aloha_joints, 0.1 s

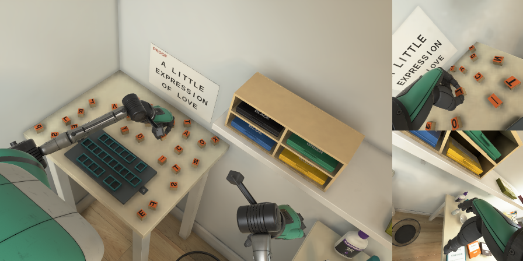R joints 82 30 -64 102 -132 95 -120, 544 -54 273, 0 0 -100, 100 0 0, 96, tips 15 -12 123, 21 106 124, 4 106 125, -13 107 122, -28 104 102. L joints 12 42 5 95 34 -67 13, 521 452 51, 1 0 -100, -97 -23 -1, 5, tips 15 -33 124, 16 -63 125, 6 -44 69, -10 -40 61, -21 -40 56. Torso joints 280. Base. Camera 132 -235 1060, 39 50 -77, 87 -47 13
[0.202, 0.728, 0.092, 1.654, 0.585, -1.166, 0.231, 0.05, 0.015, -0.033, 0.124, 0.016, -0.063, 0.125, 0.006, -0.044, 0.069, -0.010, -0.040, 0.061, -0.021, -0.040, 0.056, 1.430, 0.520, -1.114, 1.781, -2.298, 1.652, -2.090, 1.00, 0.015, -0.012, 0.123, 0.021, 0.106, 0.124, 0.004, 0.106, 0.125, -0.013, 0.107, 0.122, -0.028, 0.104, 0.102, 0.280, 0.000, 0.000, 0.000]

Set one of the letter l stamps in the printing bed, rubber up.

[0.106, 0.809, 0.166, 1.705, 0.837, -1.147, -0.031, 0.00, 0.016, -0.047, 0.120, 0.018, -0.050, 0.121, 0.006, -0.044, 0.067, -0.010, -0.041, 0.059, -0.021, -0.040, 0.054, 1.431, 0.520, -1.115, 1.782, -2.298, 1.653, -2.089, 1.00, 0.015, -0.012, 0.123, 0.021, 0.106, 0.124, 0.004, 0.106, 0.125, -0.013, 0.107, 0.122, -0.028, 0.104, 0.102, 0.280, 0.000, 0.000, 0.000]
